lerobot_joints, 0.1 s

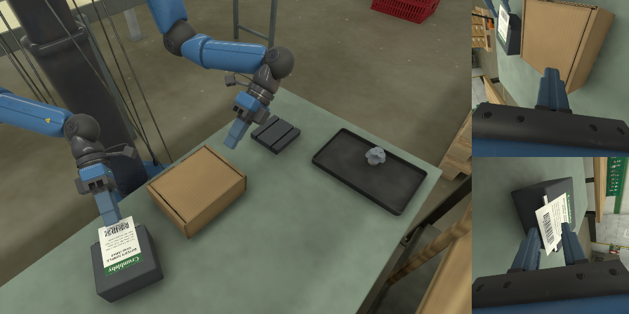R joints -26 -25 110 -55 -51 160, 435 -199 909, 81 -31 -50, 47 -18 87, 33. L joints 9 12 90 49 -105 3, 502 115 963, -1 -74 -67, 1 67 -74, 0. Torso joints 765. Base. Camera 845 -214 1476, -45 45 -77, 73 69 -2
{"right_j1.pos": -26.3, "right_j2.pos": -24.8, "right_j3.pos": 109.9, "right_j4.pos": -54.9, "right_j5.pos": -51.3, "right_j6.pos": 160.3, "right_grip.pos": 35, "left_j1.pos": 8.7, "left_j2.pos": 12.0, "left_j3.pos": 90.0, "left_j4.pos": 49.5, "left_j5.pos": -105.2, "left_j6.pos": 2.5, "left_grip.pos": 0, "t1.pos": 765.2, "forward.pos": 0.0, "left.pos": 0.0, "turn_left.pos": 0.0}

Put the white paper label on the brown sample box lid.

{"right_j1.pos": -24.6, "right_j2.pos": -23.7, "right_j3.pos": 108.4, "right_j4.pos": -54.5, "right_j5.pos": -49.6, "right_j6.pos": 159.4, "right_grip.pos": 35, "left_j1.pos": 8.7, "left_j2.pos": 12.0, "left_j3.pos": 90.0, "left_j4.pos": 49.5, "left_j5.pos": -105.2, "left_j6.pos": 2.5, "left_grip.pos": 0, "t1.pos": 765.2, "forward.pos": 0.1, "left.pos": 0.0, "turn_left.pos": 0.0}
